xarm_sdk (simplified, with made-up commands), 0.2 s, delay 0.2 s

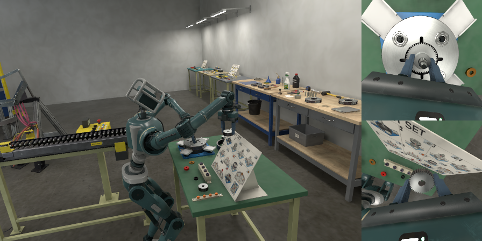R 453 -419 325, 0 1 -100, 50 -86 -1, 55. L 420 98 85, 25 -10 -96, -34 -94 1, 35. Base. Camera -171 -1617 819, 26 92 -29, 95 -30 -8
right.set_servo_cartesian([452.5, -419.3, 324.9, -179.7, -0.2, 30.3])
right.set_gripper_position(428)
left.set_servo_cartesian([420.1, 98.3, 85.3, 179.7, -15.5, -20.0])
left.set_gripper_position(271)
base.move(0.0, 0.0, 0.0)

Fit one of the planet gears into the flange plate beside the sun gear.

right.set_servo_cartesian([452.5, -418.7, 326.5, -179.7, -0.2, 30.3])
right.set_gripper_position(351)
left.set_servo_cartesian([419.3, 99.3, 88.2, 179.7, -15.5, -20.0])
left.set_gripper_position(0)
base.move(-0.1, 0.0, 0.0)
